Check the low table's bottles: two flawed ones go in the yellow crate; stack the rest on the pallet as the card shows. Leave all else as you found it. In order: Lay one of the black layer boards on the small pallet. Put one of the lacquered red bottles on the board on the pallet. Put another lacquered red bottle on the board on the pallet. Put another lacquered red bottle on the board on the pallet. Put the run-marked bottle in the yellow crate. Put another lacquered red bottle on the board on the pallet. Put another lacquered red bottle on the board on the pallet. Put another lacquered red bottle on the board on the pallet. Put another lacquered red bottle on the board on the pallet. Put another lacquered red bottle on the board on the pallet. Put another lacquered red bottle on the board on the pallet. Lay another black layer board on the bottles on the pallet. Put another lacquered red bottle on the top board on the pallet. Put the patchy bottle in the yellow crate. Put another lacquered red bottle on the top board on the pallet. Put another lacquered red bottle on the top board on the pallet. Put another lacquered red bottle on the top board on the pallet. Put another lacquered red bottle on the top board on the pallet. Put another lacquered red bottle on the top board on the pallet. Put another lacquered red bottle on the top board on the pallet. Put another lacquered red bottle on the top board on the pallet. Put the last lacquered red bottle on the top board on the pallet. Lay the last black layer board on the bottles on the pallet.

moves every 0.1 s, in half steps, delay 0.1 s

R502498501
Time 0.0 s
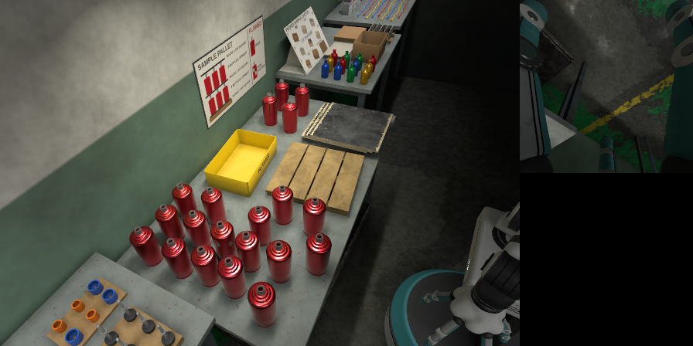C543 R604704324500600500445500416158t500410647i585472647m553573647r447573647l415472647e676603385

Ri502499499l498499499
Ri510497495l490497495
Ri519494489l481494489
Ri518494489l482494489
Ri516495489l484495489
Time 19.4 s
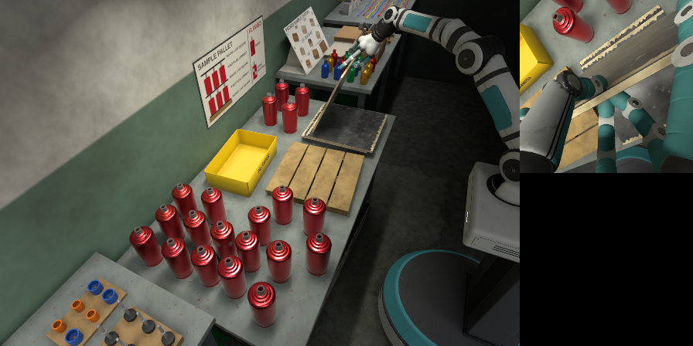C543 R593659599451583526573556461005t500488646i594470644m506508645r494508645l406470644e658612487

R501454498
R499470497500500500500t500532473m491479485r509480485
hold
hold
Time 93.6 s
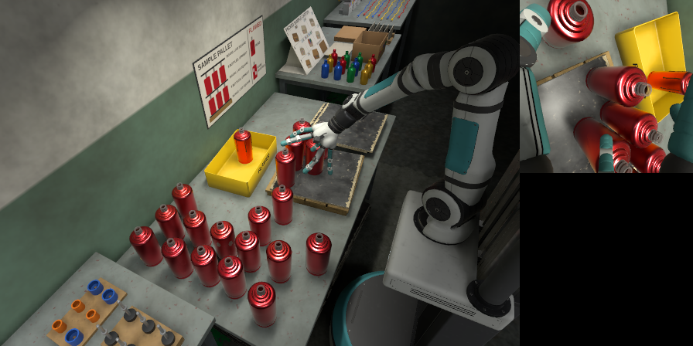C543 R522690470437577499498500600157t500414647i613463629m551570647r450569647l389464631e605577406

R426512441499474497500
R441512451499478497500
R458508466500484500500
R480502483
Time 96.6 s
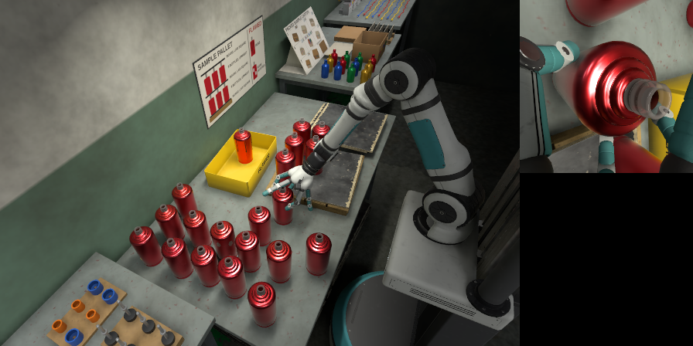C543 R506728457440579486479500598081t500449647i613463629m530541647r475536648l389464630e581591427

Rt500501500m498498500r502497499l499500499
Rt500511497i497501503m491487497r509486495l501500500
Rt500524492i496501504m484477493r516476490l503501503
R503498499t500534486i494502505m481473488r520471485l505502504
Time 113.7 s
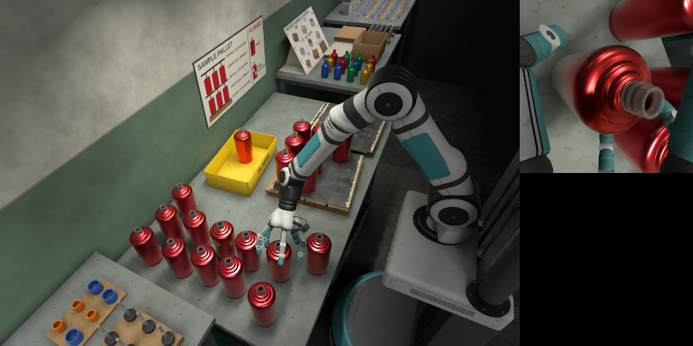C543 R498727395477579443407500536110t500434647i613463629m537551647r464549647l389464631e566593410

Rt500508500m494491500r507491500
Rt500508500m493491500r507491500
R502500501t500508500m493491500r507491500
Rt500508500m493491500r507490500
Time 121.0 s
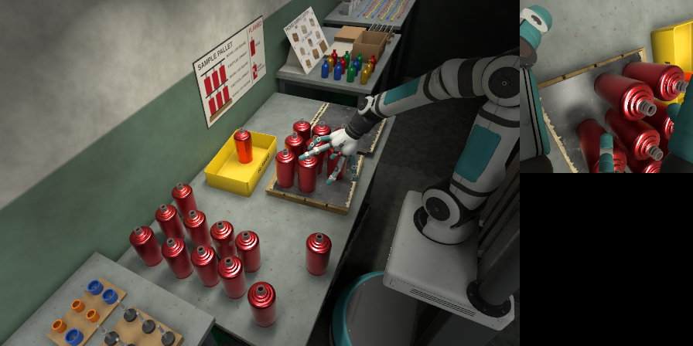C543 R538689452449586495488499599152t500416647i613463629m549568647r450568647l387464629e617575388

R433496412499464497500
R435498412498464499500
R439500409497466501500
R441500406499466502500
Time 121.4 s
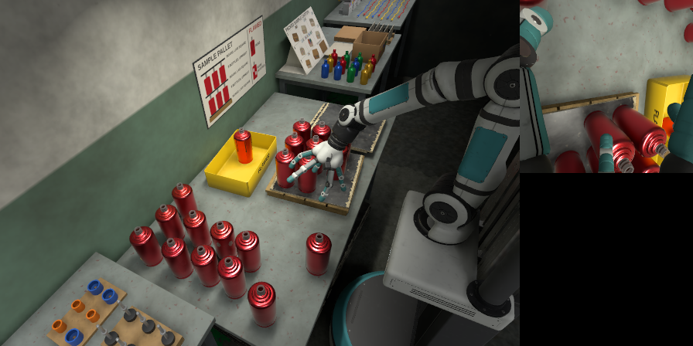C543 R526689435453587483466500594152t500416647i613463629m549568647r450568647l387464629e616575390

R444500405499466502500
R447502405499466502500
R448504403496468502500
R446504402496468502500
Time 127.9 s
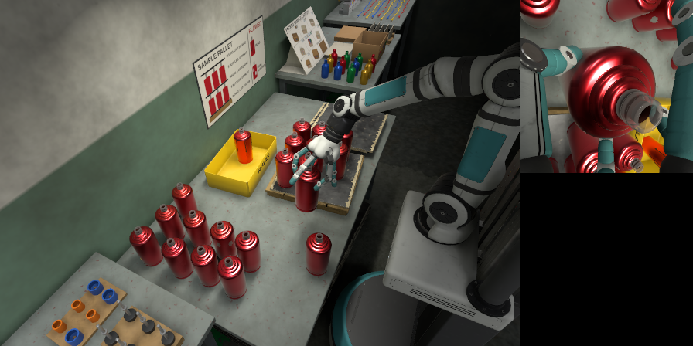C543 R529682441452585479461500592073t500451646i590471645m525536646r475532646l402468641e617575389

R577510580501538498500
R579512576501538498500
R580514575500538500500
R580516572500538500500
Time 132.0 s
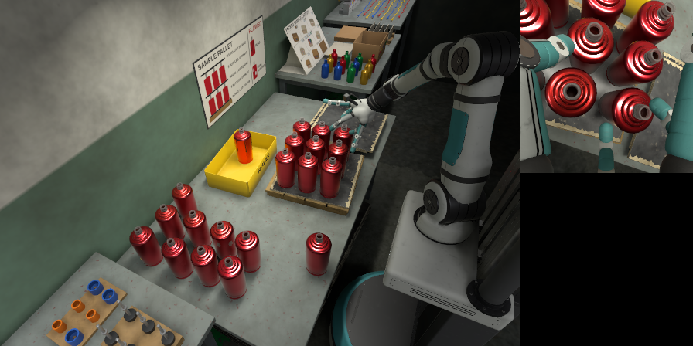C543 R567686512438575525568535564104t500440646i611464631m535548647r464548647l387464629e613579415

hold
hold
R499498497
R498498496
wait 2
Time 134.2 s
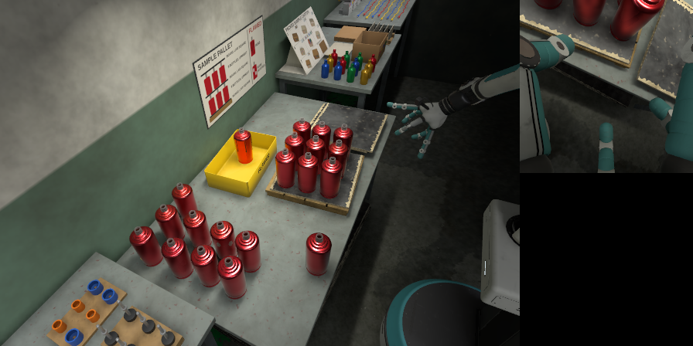C543 R625686497438574525568535564104t500440646i611464631m535548647r464548647l387464629e672579401

hold
hold
R503498499
hold
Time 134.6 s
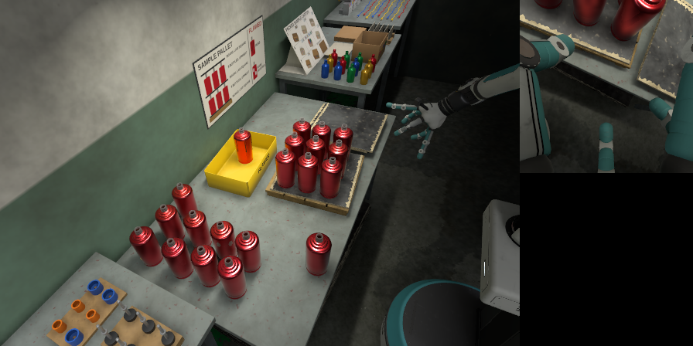C543 R624686497438575525568535564104t500440646i611464631m535548647r464548647l387464629e671579401

hold
hold
R508512517497508505500
R515528536491516511500
R522540554488522516500
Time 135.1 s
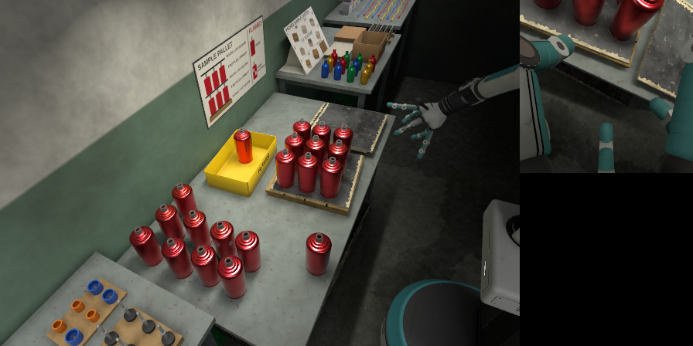C543 R626689501437573526570540559104t500440646i611464631m535548647r464548647l387464629e672580406

R526546564487524517500
R529550566484526518500
R527550565483526520500
R526548567484526521500
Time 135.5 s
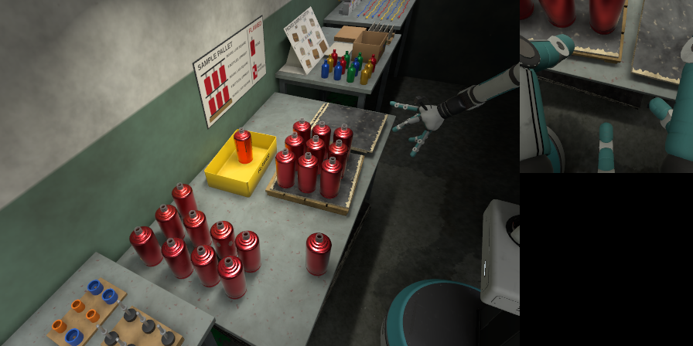C543 R630698514433568529573554542104t500440646i611464631m535548647r464548647l387464629e674588423

R526548567484526521500
R526550564482524521500
R527550565482524521500
R526550567482524521500
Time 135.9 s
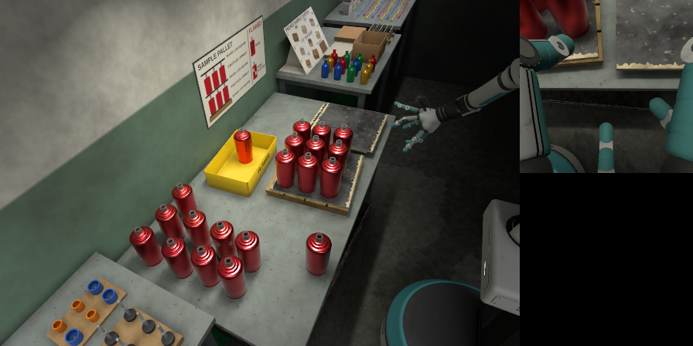C543 R636709529428561532569570520104t500440646i611464631m535548647r464548647l387464629e678600438

R526548567482524521500
R526548564482522521500
R526548564483522523500
R525550565483522523500
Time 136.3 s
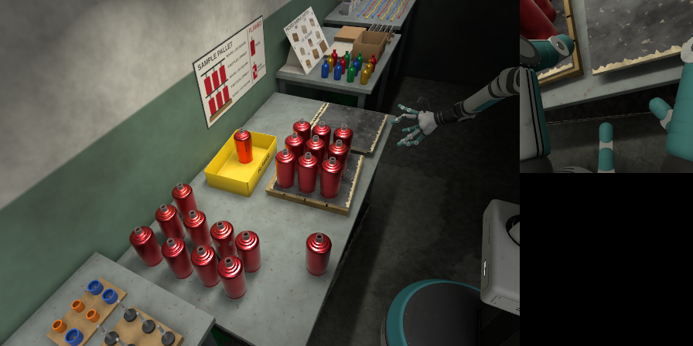C543 R641720544424554536558582498104t500440646i611464631m535548647r464548647l387464629e682616451

R524548563482520521500
R520538551484516518500
R515524536490512512500
R508510517496508507500
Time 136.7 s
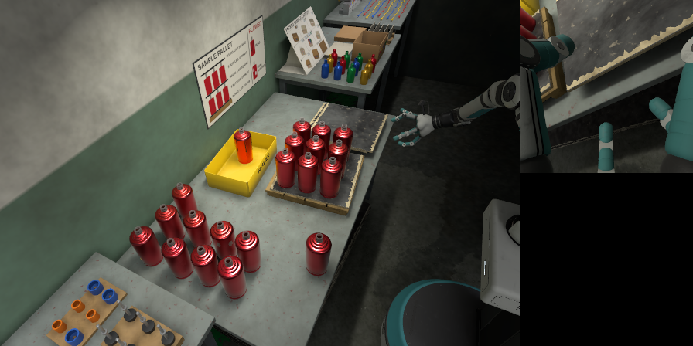C543 R646730557421548540543588479104t500440646i611464631m535548647r464548647l387464629e685631458

R502502504
hold
hold
hold
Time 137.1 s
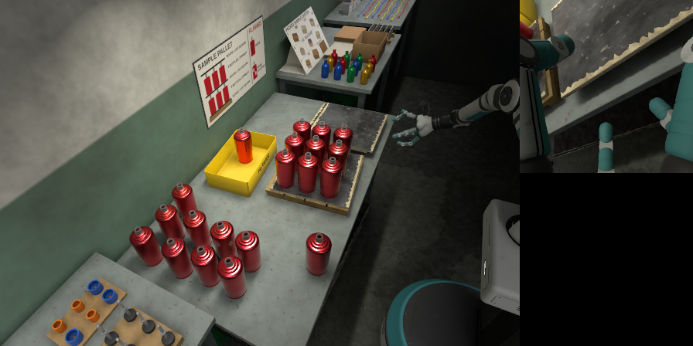C543 R647731558422547541542588478104t500440646i611464631m535548647r464548647l387464629e685632459

hold
R499496497
hold
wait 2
R497506508t500504500i502499498m498497500r502497500
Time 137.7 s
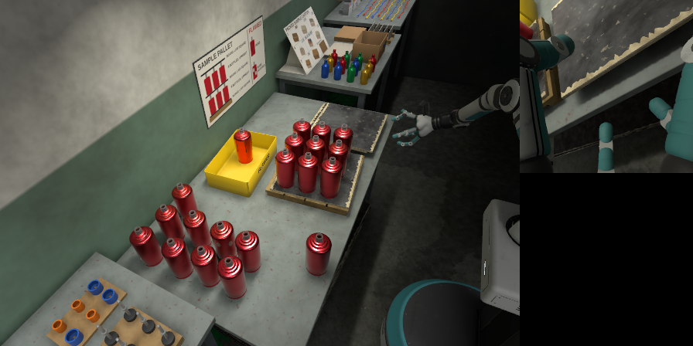C543 R647731558422547541542588478104t500440646i611464631m535548647r464548647l387464629e685632458

R495514516t500507500m496494500r504494500
R494520517t500510500m494492500r506492500
R494518517t500511500m493491500r507491500
R494518517t500511500m493491500r507491500
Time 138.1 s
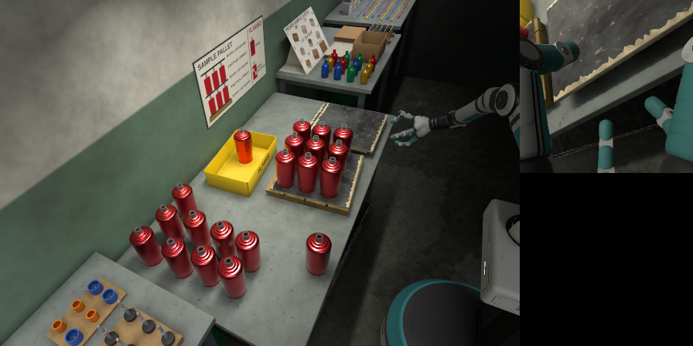C543 R645735562422547540542588478082t500451647i611464631m529540647r471540647l387464629e685638461

R494518517t500511500m493490500r507490500
R494518517t500511500m493490500r507490500
R495516518t500511500m493490500r507490500
R495518518t500511500m493490500r507491500
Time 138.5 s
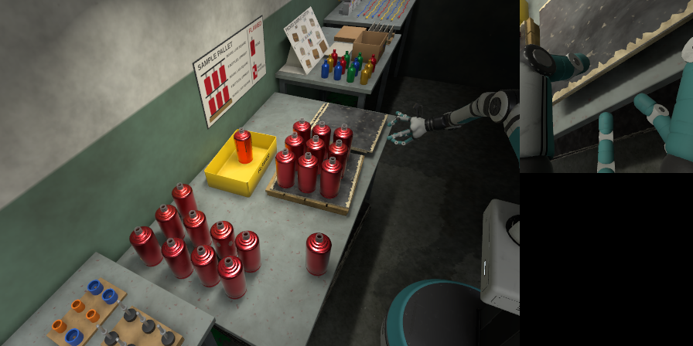C543 R644739566422547540542588478058t500463647i611464631m522530647r478530647l387464629e684645463

R494518517t500511500m493490500r507490500
R491518518t500508497i501500499m495494497r505494497l502500501
R491518518t500501500i502500498m499499500r501499500l500499500
R487516517t500501500m499499500r501499500l500500499
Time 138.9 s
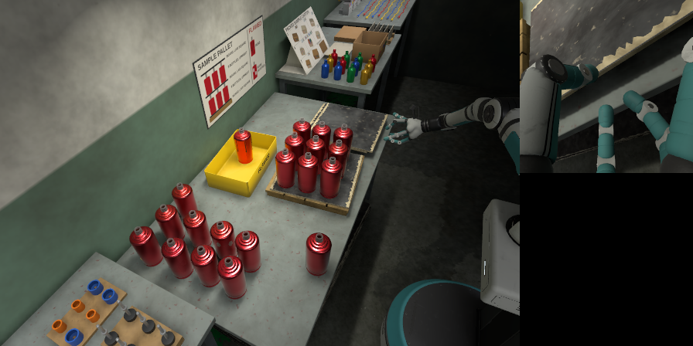C543 R642744571422547540542588478039t500473646i610464632m516522646r484522646l388463629e683653464

R481510519t500504499i502499498m498496499r502497499l500500501
R477506518t500517492i499500500m491487493r509487493l505502505
R473504516t500501501i503499497m499499501r501499501l499500499
R471500515t500502499i502499498m498498499r502498499l501500501
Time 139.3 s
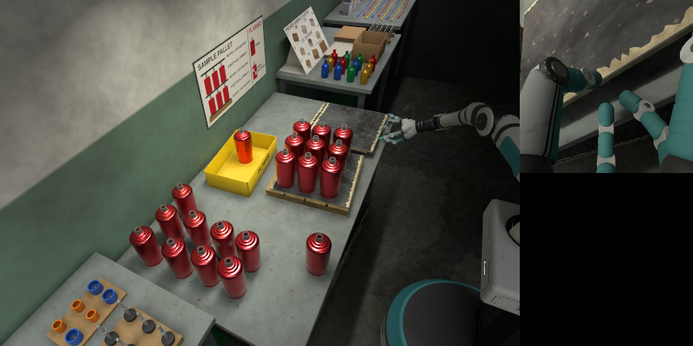C543 R636746575422547540542588478023t500481643i608465633m512516644r488516644l389464631e680660465

R473500513t500506497i501500499m496494497r504494497l502501502
R484498506t500495502i504499496m503504502r498503502l496499496
Rl496499496
R500494500m506508504r494507504
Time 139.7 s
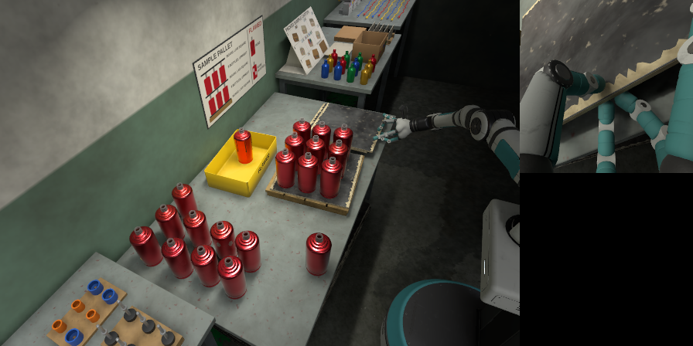C543 R633746577422547541542588478030t500477646i608465633m514519646r487519646l390464632e678662465

Ri502499498m502503502r497503502l496499496
Ri502499498m501501500l498499498
Rt500501501i504499496m499498500r501499500l497499497
R498496499t500504501m497495500r504496500
R494496501t500505500r504495500
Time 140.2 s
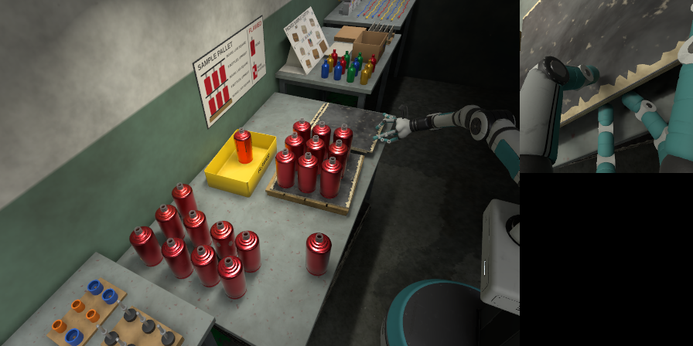C543 R633747577422547541542588478034t500475647i608465633m515520647r485520647l390464632e678663465

R493498500t500506500m496495500
R496498500t500506499m496495499r504495499
R498496499t500505500i504498496m496495500r504495500
Rt500505500m496495500r503495500
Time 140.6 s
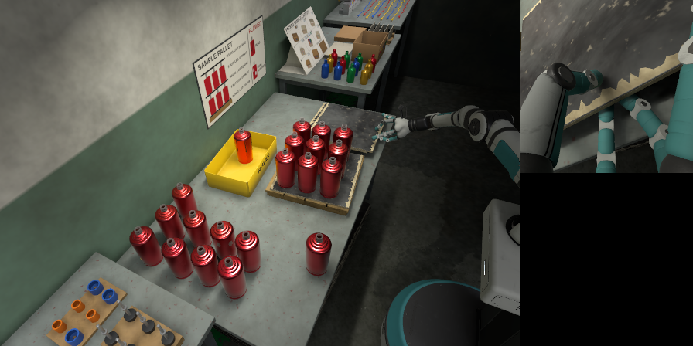C543 R632747578422547541542588478020t500482647i609465633m511514647r489515647l390464632e678663465

R498496499t500505500m497495500r503495500
Rt500505500m500499499r500499499
Rt500505500
Rt500505497m495493496r504493496
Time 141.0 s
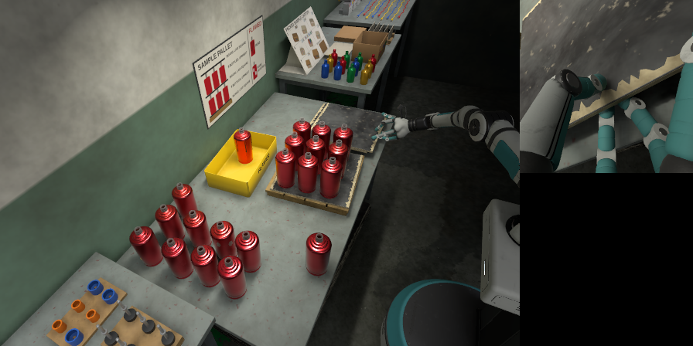C543 R632747578422547541542588478013t500488647i610464632m509513647r491513647l390464632e677663465

Rt500516489i500501500m488483489r511483489l500500499
Rt500525480i497501503m483475481r517475481l503501502
R501496498t500528477i495502505m483474478r518475478l505502504
Ri494502504r516475479l505502504
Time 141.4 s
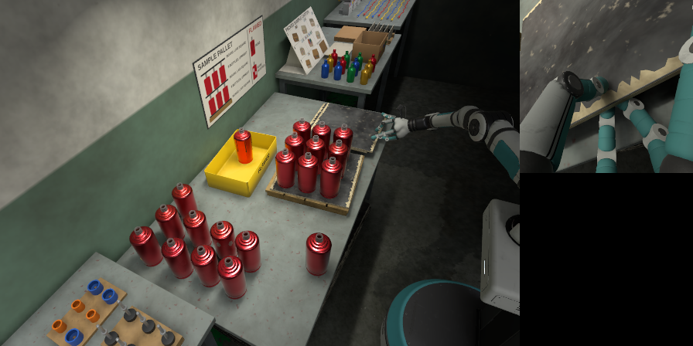C543 R631747578422547541541588478007t500491645i607465634m506511647r494511646l394466635e677664465

R505494496t500525479i494502504l503501502
R513488491t500525480i496501503l501500501
R523482486m485474479
R537484479
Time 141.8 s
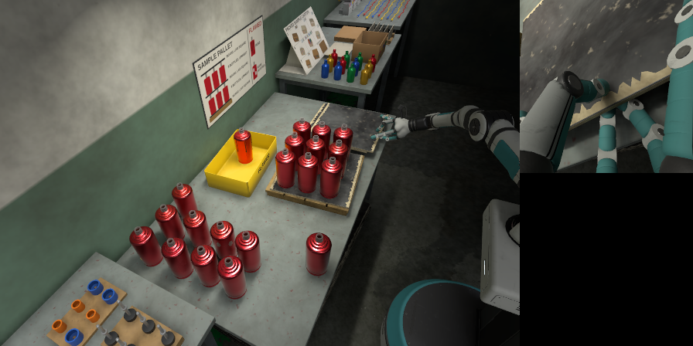C543 R633746577422547541541588478006t500492644i598468641m506511647r494511646l402468641e679661465

R546492472
R547498475
R537502479t500524481m485474478l501500500
R523502486
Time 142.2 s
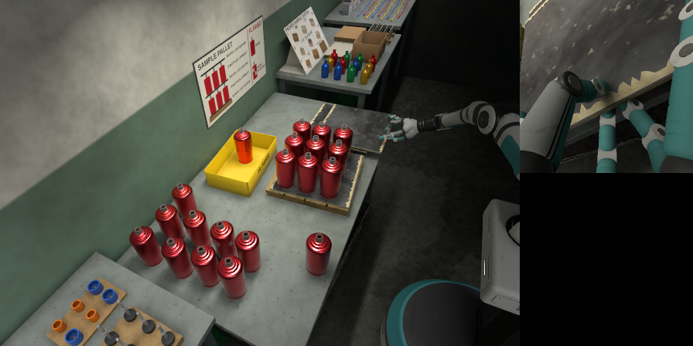C543 R642745572422547541541588478006t500492644i600467640m506511647r494511646l400468640e683656464

hold
hold
R502500497503502502500t500519487m489479485r512480485
R502500497504502505500t500507496m496492496r504493496l498499499
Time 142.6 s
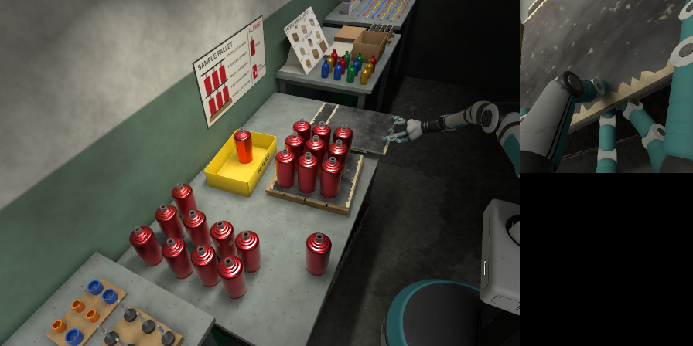C543 R644746571421546541541589479006t500492644i600467640m505511647r494511646l406469643e684655464

R502502497504500509500t500499500m500501500r500501500
R500498500507500512500
R489500502505500510500t500499499m500500499r500500499l499500499
R479498508505500508500m500499499r500499499
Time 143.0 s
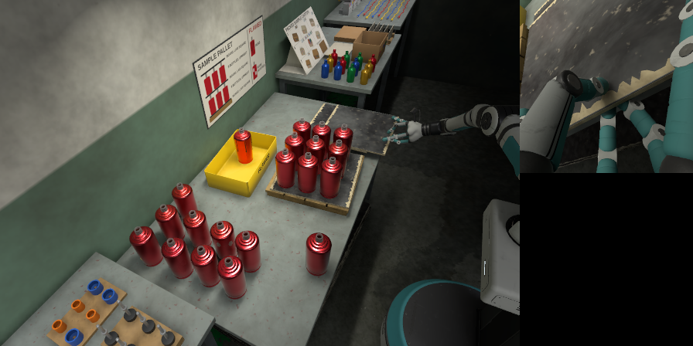C543 R644746572419539543535592482011t500490644i600467640m507514648r493514648l404468643e685660465

R474500512505500508500t500496500i502500499m502501499r498501499l498500499
R474500512505500508500t500491502i505498496m505504499r496504499l493498495
R475500510503500507500t500490502i509497493m507506498r494505499l489496492
R479500508503500507500i508497494m505504500r496504500l493498495
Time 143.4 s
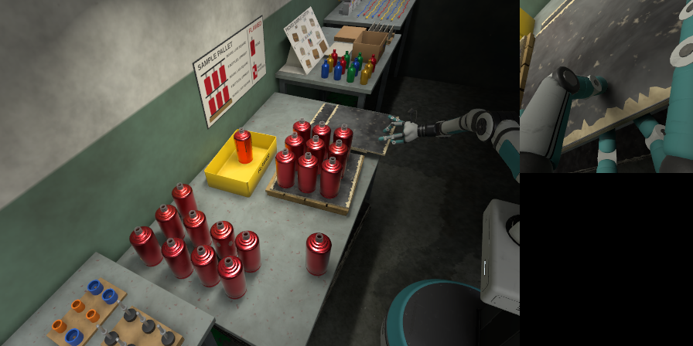C543 R637747575416533544529594485022t500482645i603466638m511516646r489517646l400467640e682666465

R488498504t500496501i505499496r497502500l489496491
Ri505499496m501500501
R501496498i505498495m500499500l493498494
Rl496499496
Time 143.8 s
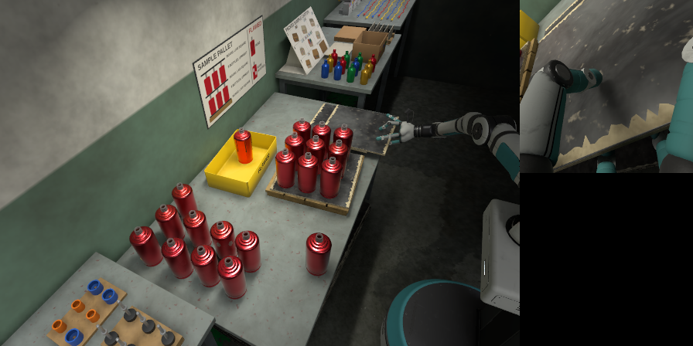C543 R636747576416531544527595485029t500479646i609465633m513519647r487518646l390464632e681668465

Rt500499500i503499497
hold
Rt500503500m498497500r501498500
Rt500504500m497496500r502497500
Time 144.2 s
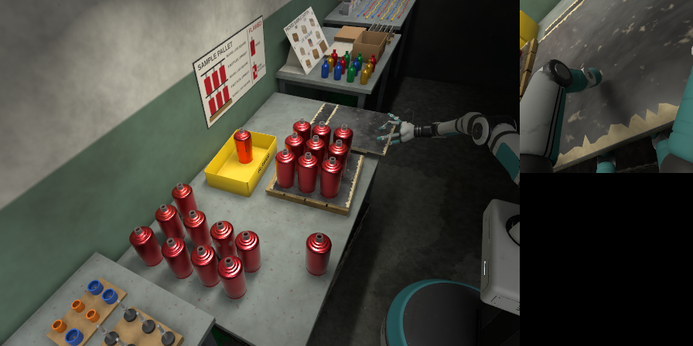C543 R636747576416531544527595485029t500478646i612464629m513518647r487519646l391464632e681668465

R498498499t500504500
R497498501t500505500m497496500r502497500
Rt500504500m497496500r502497500
R498496499t500504500m497496500r502497500
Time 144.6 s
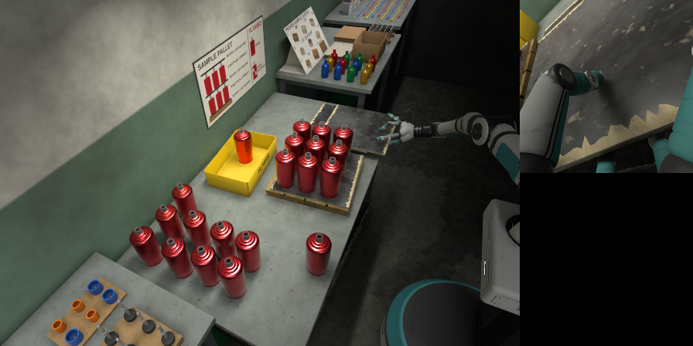C543 R635747576416531544527595485019t500484646i613464629m510514647r489515646l391464633e681668465

R498496499t500505500m497496500r503497500
Rm499499499r503497500
R498496499t500505500r503496500
Rt500499500
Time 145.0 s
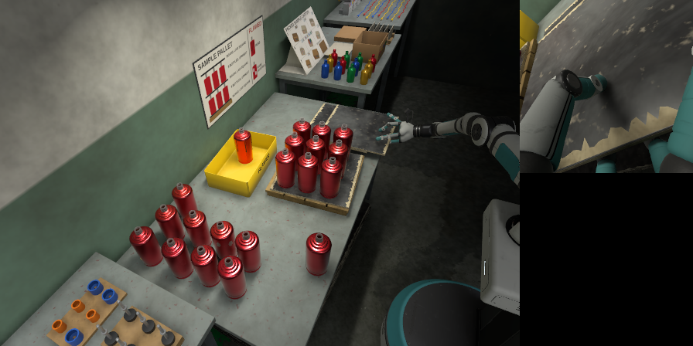C543 R635747576416531544527595485012t500488647i613464629m508512647r491513647l391464633e681669465

Rt500506497i499500501m496493497r502495497l497499497
Rt500517488i495501504m489484490r509487490l499500499
Rt500527479i494502505m484477482r514479482l502501502
Rt500529476i494502505m484476479r515478480l505502504
